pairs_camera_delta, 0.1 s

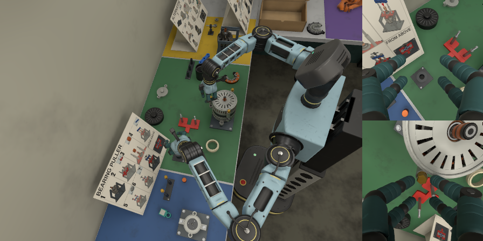R 142 -124 1207, 4 50 87, 37 80 -48, 20, tips 18 -18 131, 19 18 131, -19 18 131, -19 -18 131. L -28 94 1051, -30 -11 95, 81 -56 19, 47, tips 19 32 131, 19 -32 131, -19 -32 131, -19 32 131. Base. Camera 1198, -12 -46 -88

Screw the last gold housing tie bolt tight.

R: position x=+6 y=+7 z=-4 rotation rx=-4.2 ry=-16.0 rz=-30.3 grip=+1 thumb thumb_x=+0 thumb_y=+1 thumb_z=+0 index index_x=+0 index_y=+0 index_z=+0 middle middle_x=+0 middle_y=+0 middle_z=+0 ring ring_x=+0 ring_y=+0 ring_z=+0 | L: position x=+0 y=+0 z=+0 thumb thumb_x=+0 thumb_y=+0 thumb_z=+0 index index_x=+0 index_y=+0 index_z=+0 middle middle_x=+0 middle_y=+0 middle_z=+0 ring ring_x=+0 ring_y=+0 ring_z=+0 | base forward=+0 left=+0 turn_left=+0.0
